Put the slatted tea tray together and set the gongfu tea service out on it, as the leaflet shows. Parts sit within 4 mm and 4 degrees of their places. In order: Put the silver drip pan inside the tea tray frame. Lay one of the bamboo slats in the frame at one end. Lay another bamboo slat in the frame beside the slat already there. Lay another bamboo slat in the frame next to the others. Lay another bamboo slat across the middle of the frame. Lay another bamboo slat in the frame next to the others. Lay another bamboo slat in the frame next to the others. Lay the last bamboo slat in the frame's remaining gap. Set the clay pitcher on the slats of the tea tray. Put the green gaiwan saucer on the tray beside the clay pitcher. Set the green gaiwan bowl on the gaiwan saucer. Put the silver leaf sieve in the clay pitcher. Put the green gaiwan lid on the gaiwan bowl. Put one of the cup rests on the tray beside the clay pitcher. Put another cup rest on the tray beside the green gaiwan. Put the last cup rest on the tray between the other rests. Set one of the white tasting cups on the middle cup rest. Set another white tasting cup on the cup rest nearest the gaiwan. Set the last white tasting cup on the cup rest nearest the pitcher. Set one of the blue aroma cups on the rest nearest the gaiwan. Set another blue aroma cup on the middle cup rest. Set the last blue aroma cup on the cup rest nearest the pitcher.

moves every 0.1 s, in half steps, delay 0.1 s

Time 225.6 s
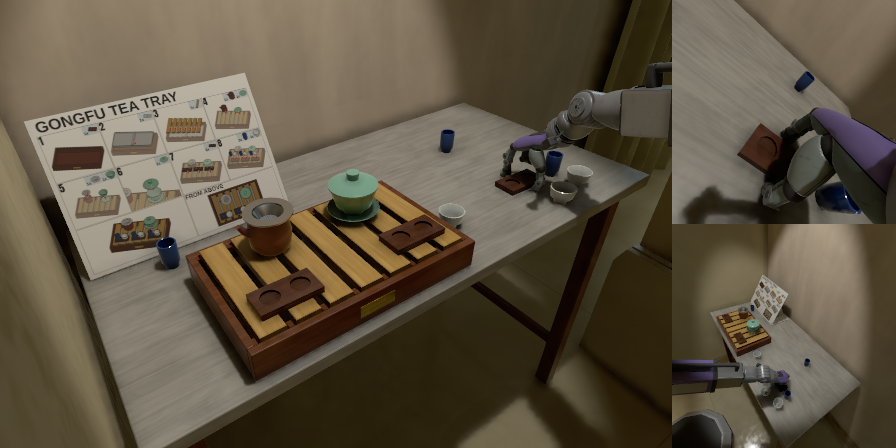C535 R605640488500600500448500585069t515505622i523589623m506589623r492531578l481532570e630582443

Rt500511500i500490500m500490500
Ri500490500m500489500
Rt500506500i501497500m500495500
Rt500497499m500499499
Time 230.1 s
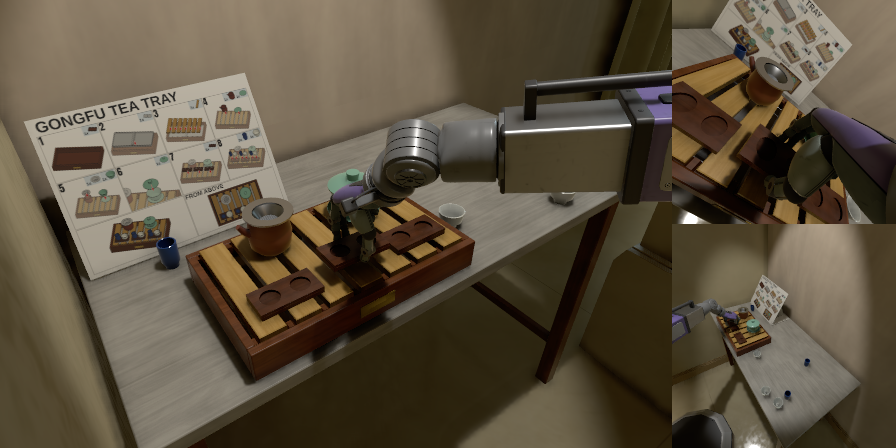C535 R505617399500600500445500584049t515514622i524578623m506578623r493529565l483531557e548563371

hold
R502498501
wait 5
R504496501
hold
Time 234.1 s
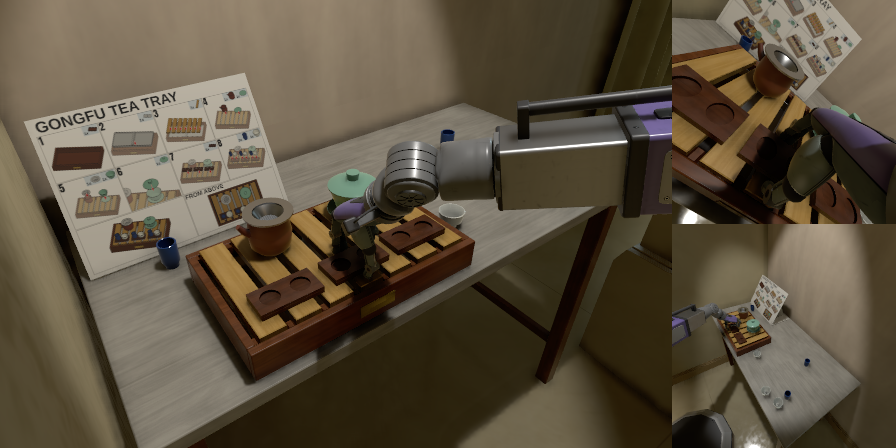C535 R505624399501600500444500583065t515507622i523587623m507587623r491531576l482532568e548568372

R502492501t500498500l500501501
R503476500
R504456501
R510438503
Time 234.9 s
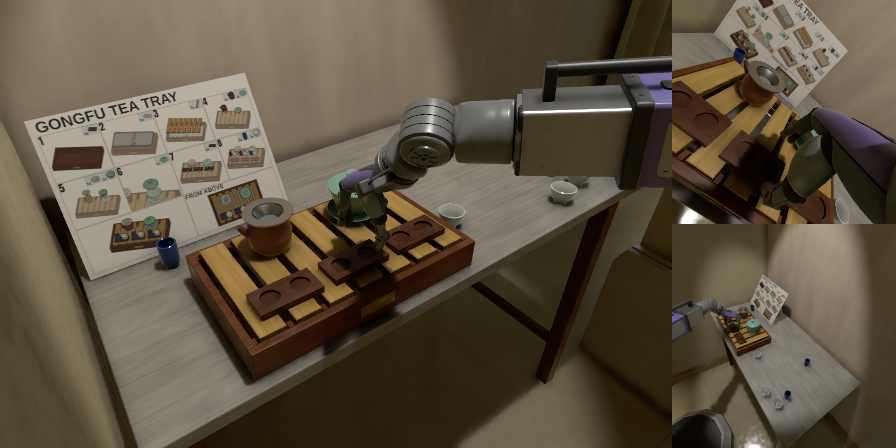C535 R511610402500600500440500580070t515505622i523590623m507590623r491531578l482532570e554557375

R593496567500474500500
R591498575500474500500
R586498581500474500500
R579500583500474500500
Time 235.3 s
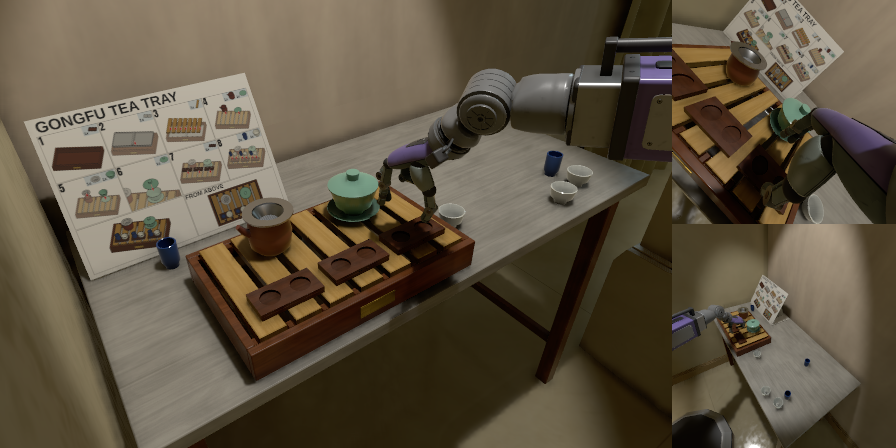C535 R529608416500600500426500568070t515505622i523590623m507590623r491531578l482532570e574555388

R577500585500474500500
R580500585500474500500
R585498579501476498500
R591498572501478498500
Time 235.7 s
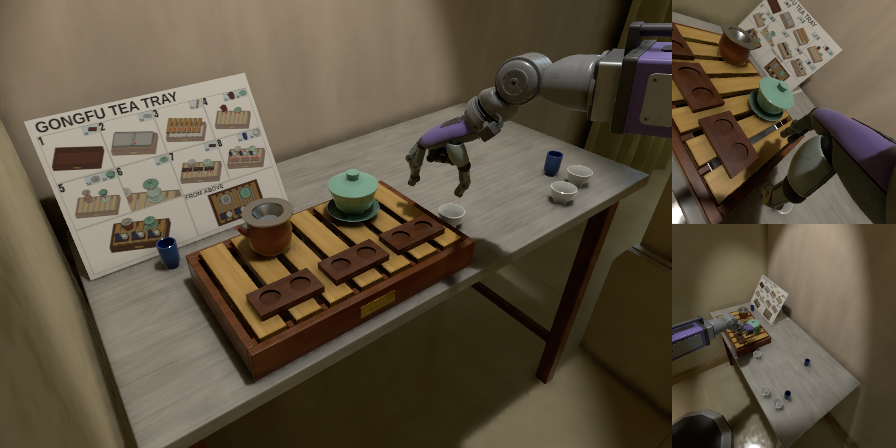C535 R546608433500600499415500553070t515505622i523590623m507590623r491531578l482532570e590555405

R597498565500478500500
R601500557500476500500
R605500550501476498500
R607500544501478498500
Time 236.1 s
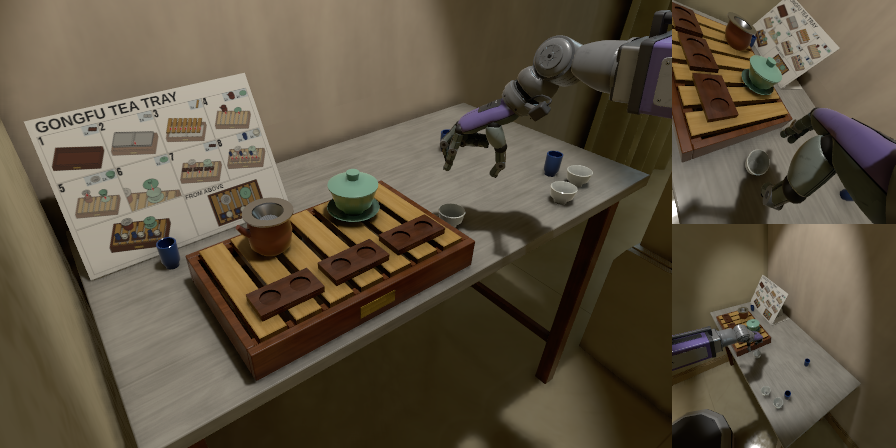C535 R565608447499600500407499538070t515505622i523590623m507590623r491531578l482533570e607555419

R608500537501478498500
R612500533501476498500
R613500528500476497500
R614500527498474499500
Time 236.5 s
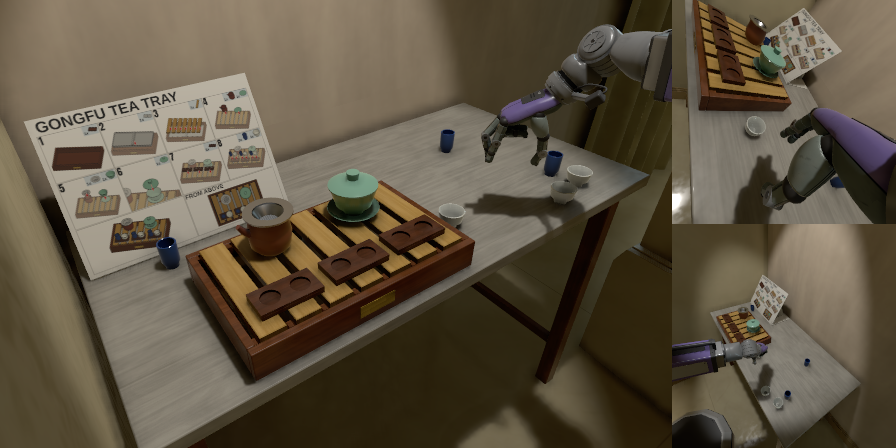C535 R587608455499600501402499522070t515505622i523590623m507590623r491531578l482533570e625555429

R612500530498474499500
R608500540500474497500
R595516542500476497500
R578542541498480496500
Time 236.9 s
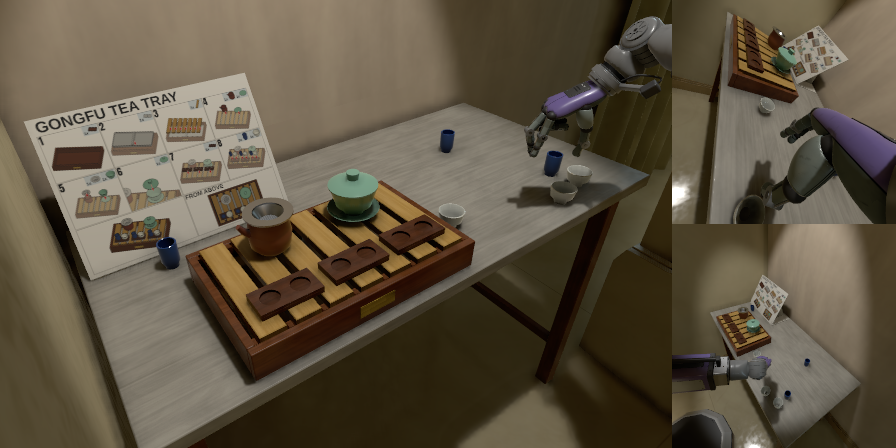C535 R610608462498600501400498504070t515505622i523590623m507590623r491531578l482533570e643556439

R555564531498486496500
R527574518
R509564505
R501546498
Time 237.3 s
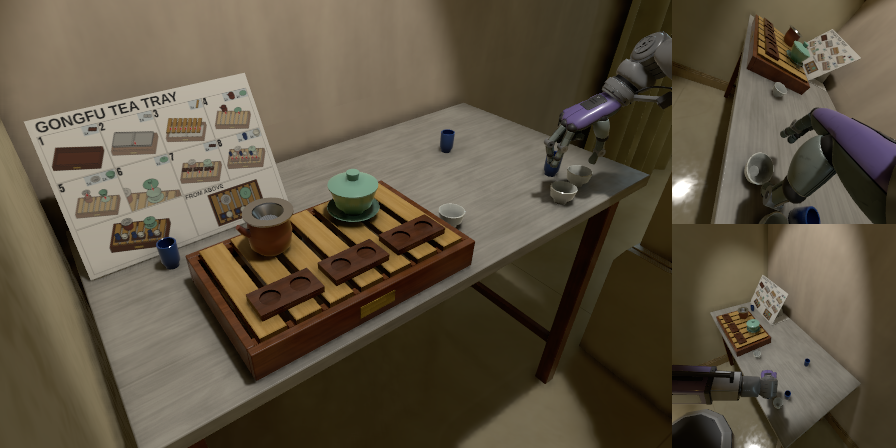C535 R622620468499600500400499494070t515505622i523590623m507590623r491531578l482533570e652565449

R501524498
R501510498
hold
hold
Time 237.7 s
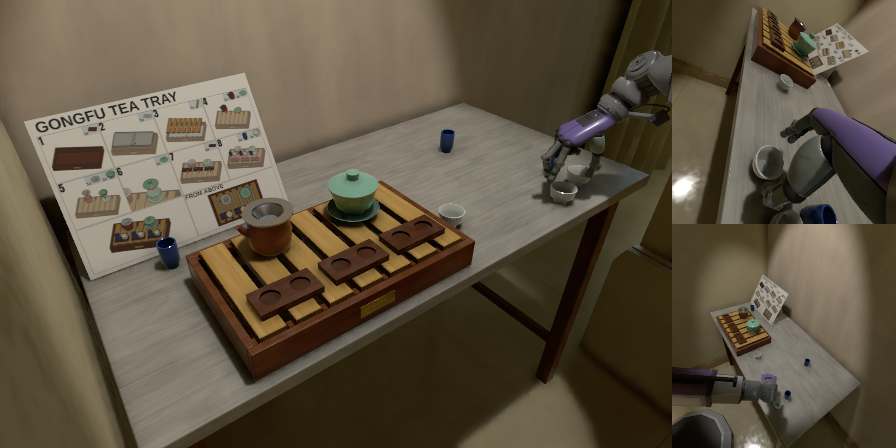C535 R622627468500600500400500494070t515505622i523590623m507590623r491531578l482533570e652571449

R498498499
hold
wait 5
R498500499
hold
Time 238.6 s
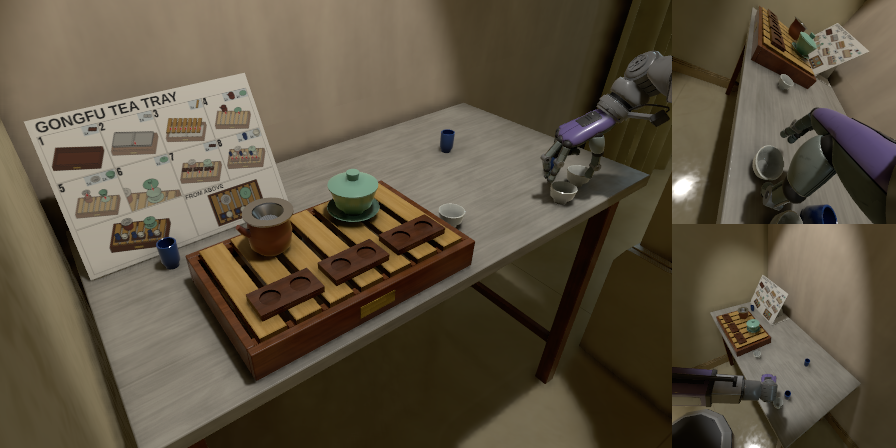C535 R622627468500600500400500494070t515505622i523590623m507590623r491531578l482533570e652570449

hold
hold
R500510500500498500500
R499522502
R499532502500498500500
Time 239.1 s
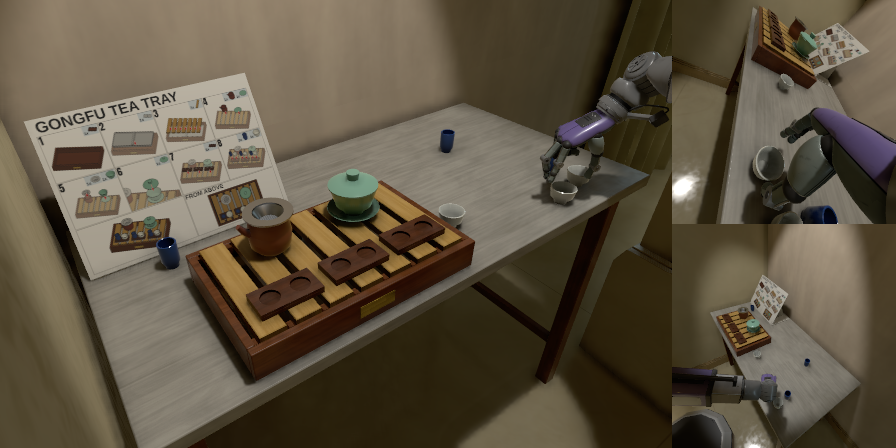C535 R622627468500600500400500493070t515505622i523590623m507590623r491531578l482533570e651571449

R500536500
R500530500
R500520500
R500510500
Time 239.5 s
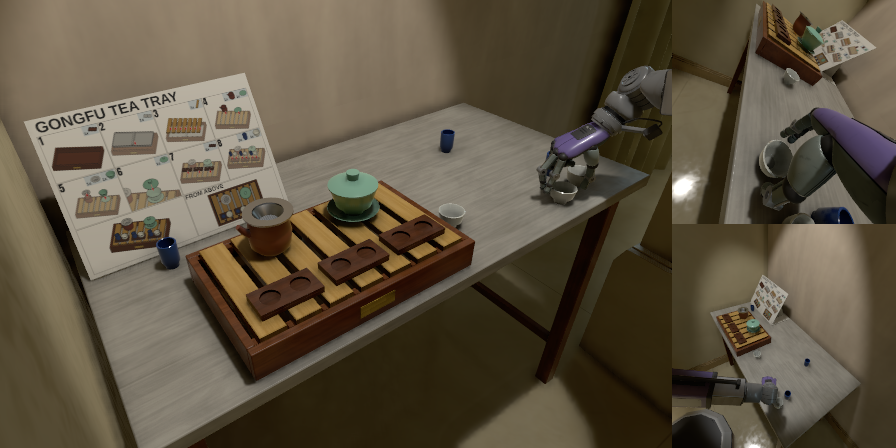C535 R621634468500600500400500492070t515505622i523590623m507590623r491531578l482533570e651577450

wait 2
R501498498
Rt500502500m500498500
Rt500506500i500496500m500495500
Rt500509500i500493500m500491500
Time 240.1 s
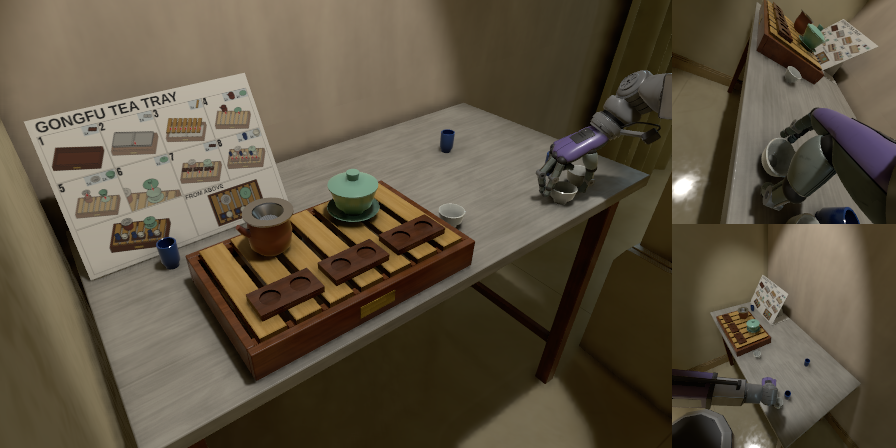C535 R621636468500600500400500493069t515505622i523590623m507589623r491531578l482533570e651578450

Rt500511500i500490500m500489500
Ri500489500m500489500
Rt500506500i500494500m500495500
Rt500499500i500495500m499500500
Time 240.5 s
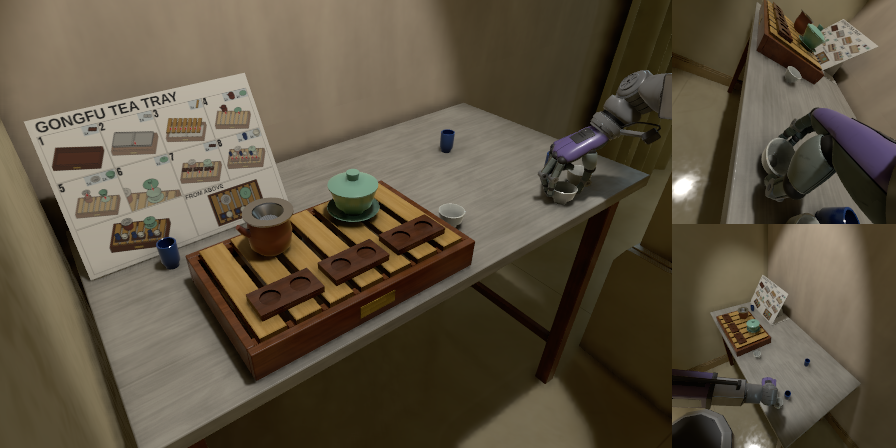C535 R622636468500600500400500493048t515516622i523579623m506578623r491531578l482533570e651578450

Rt500496500i500499500m500499500
Rt500501499i500497500m500496499r500500498l501500499
Rt501507499i500495500m500494499r500499496l501499496
Rt501512498i500492499m500492498r500499496l502499496
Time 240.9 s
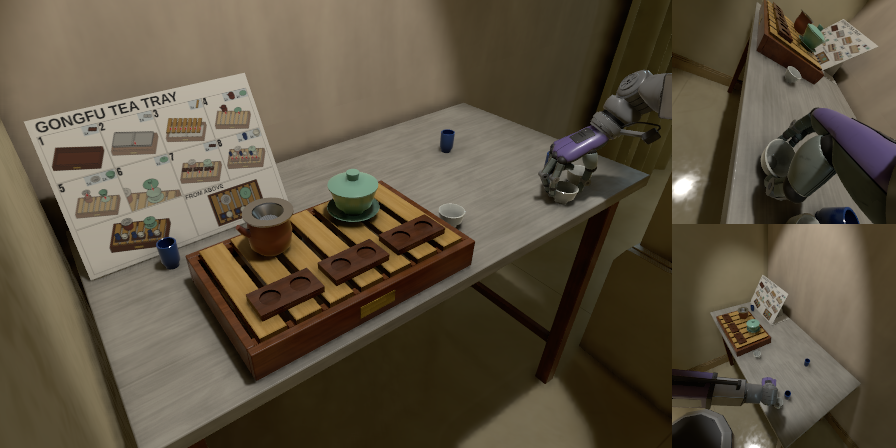C535 R621636468500600500400500493047t515514622i524576623m506576623r491531578l482532570e651578450

Rt501512498i499492499m500491499r500499496l502499496
R500496500t501512498i499492499r500499496l502500496
R500482500t501513498r500499496l501499496
R498464499r500499496l501499496
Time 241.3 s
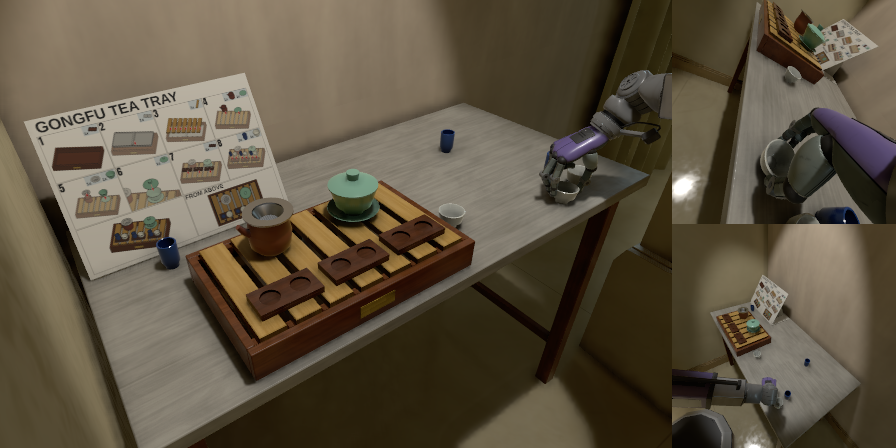C535 R621636468500600500400500493043t515515622i524574623m506573623r492530573l483531564e651578450

R497442497r500499496l500499496
R491424492r500499496
R472420481r500499496l500500498
R449430467r500500496l501501498
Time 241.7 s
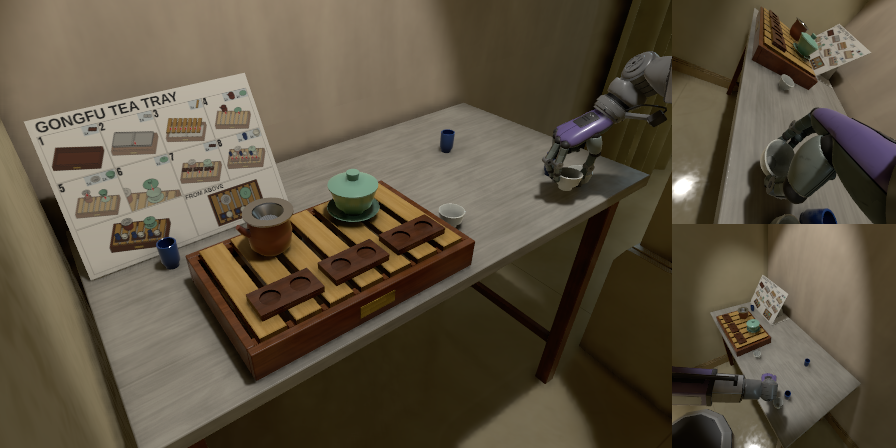C535 R621625468500600500400500493043t515515622i524573623m506573623r492529569l483530559e650569449

R427450456
R414472450
R408486445r500500497
R405490442
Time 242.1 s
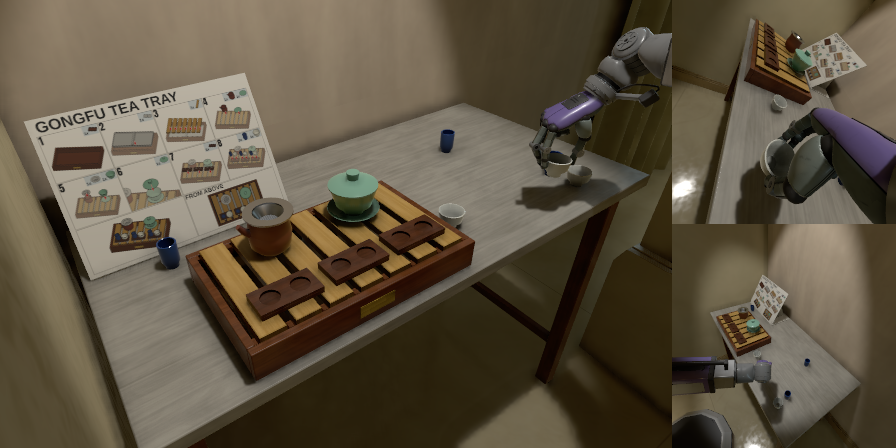C535 R607614460501600500400501493043t515515622i524573623m506573623r492529566l484531557e639560441

R405492442
R405492442
R405492442
R405492442
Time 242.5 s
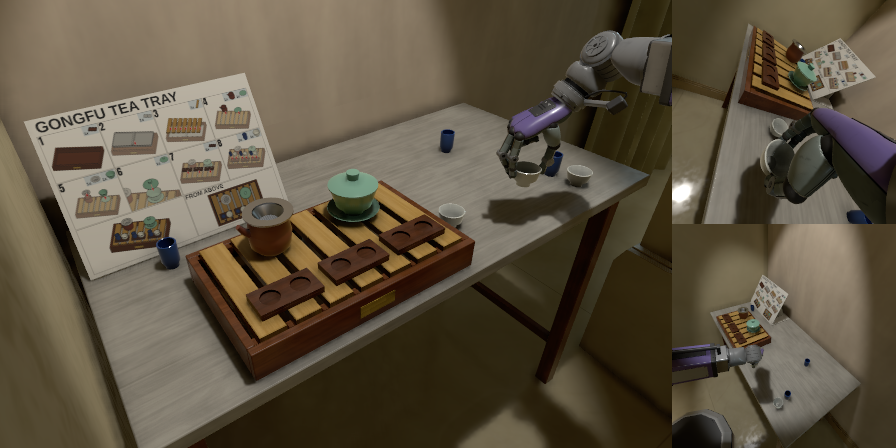C535 R587612448501600500400501493043t515515622i524573623m506573623r492528565l484531556e624558431

R403492444
R405490445
R406490443
R406492443
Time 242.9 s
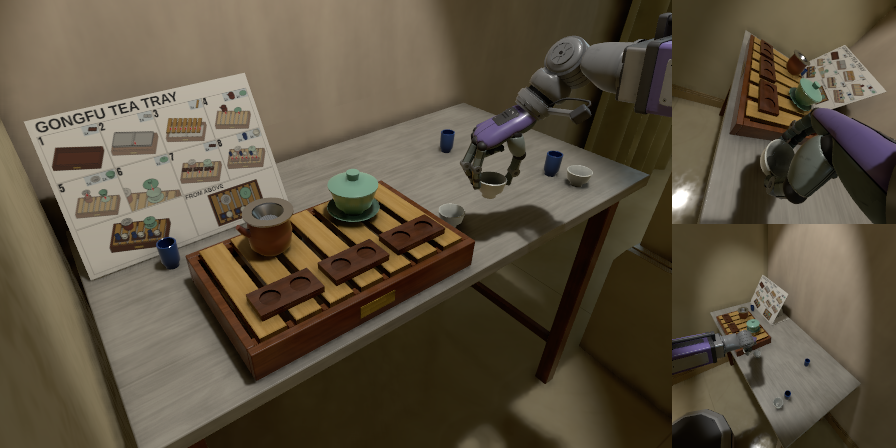C535 R567611436501600500400501492043t515515622i524573623m506573623r492528565l484531556e608557421

R405492442
R406492443
R406490443
R403490444
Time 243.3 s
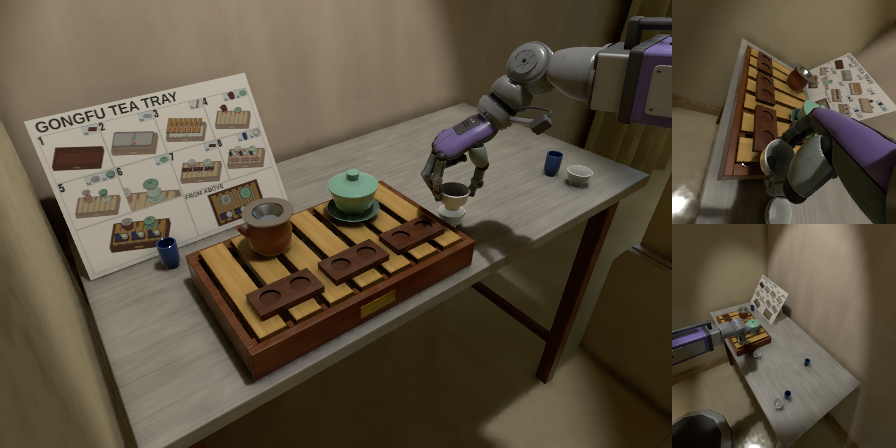C535 R547609424501600500400501493043t515515622i524573623m506573623r492528565l484531556e592556412

R403492444
R405492445
R408490445
R412494449500502503500
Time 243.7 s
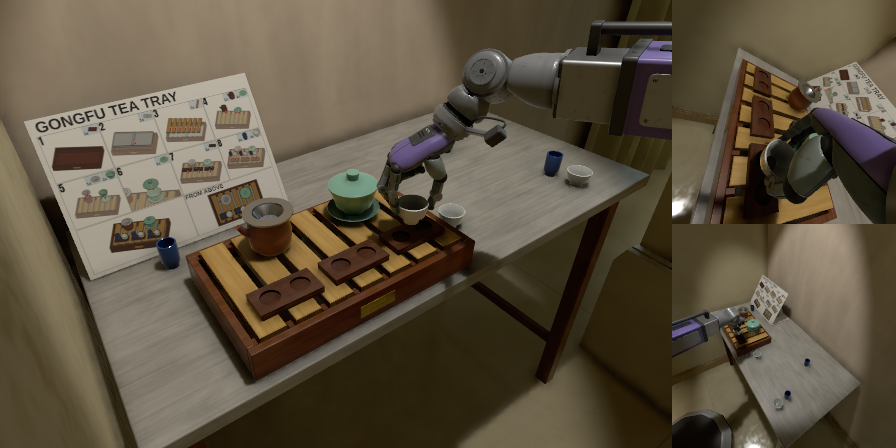C535 R527608412501600500400501493043t515515622i524573623m506573623r492528565l484531556e575555403

R426508457
R445522469
R472530484
R491526495
